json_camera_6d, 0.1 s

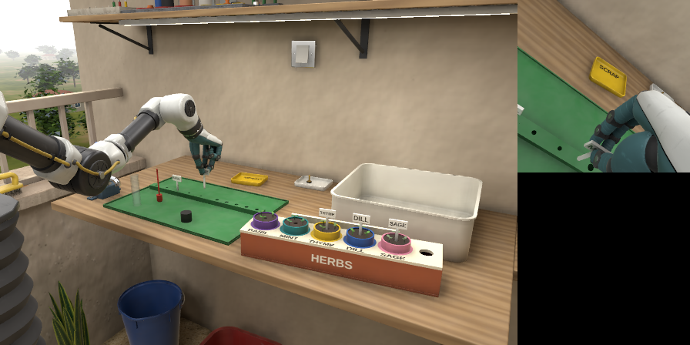R -161 -9 1207, 1 95 31, 52 -27 81, 0, tips 15 39 124, 24 54 126, 6 54 125, -9 41 58, -21 40 52. Base. Camera 479, -1 -95 -31
{"arm": {"position": [-0.161, -0.009, 1.207], "rotation": [-0.852, -0.157, 0.500, 0.524, -0.272, 0.807], "gripper": 0.000, "thumb": [0.015, 0.039, 0.124], "index": [0.024, 0.054, 0.126], "middle": [0.006, 0.054, 0.125], "ring": [-0.009, 0.041, 0.058], "little": [-0.021, 0.040, 0.052]}, "base": [0.000, 0.000, 0.000]}

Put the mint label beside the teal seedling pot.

{"arm": {"position": [-0.126, -0.009, 1.162], "rotation": [-0.861, -0.153, 0.486, 0.509, -0.274, 0.816], "gripper": 0.000, "thumb": [0.016, 0.047, 0.121], "index": [0.023, 0.049, 0.124], "middle": [0.005, 0.051, 0.124], "ring": [-0.010, 0.042, 0.057], "little": [-0.021, 0.041, 0.051]}, "base": [0.000, 0.000, -0.001]}
